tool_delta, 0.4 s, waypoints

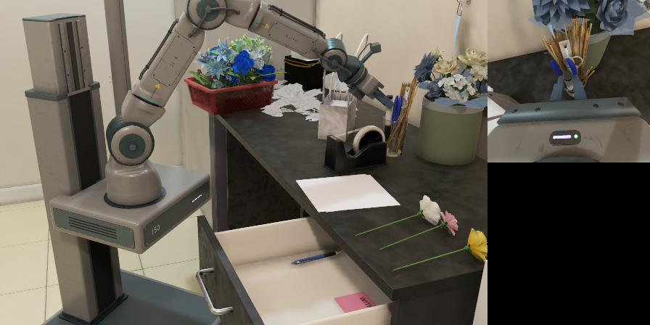R 400 392 1402, 75 64 18, 20 4 -98, 16. Camera 711, 0 38 93, 100 1 0

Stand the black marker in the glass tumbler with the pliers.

R484500516500500500494
